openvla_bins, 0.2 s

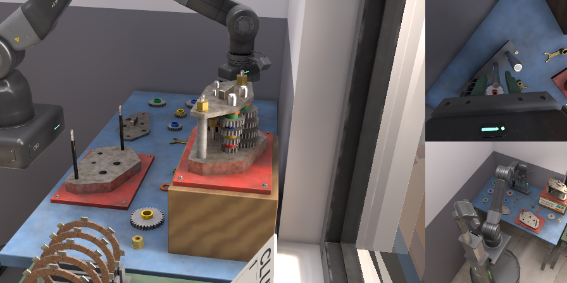R 64 -86 1228, -4 90 43, -73 27 -62, 40. Base. Camera 566, 3 -90 -44

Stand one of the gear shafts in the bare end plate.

128 128 128 128 127 128 0 128 128 128
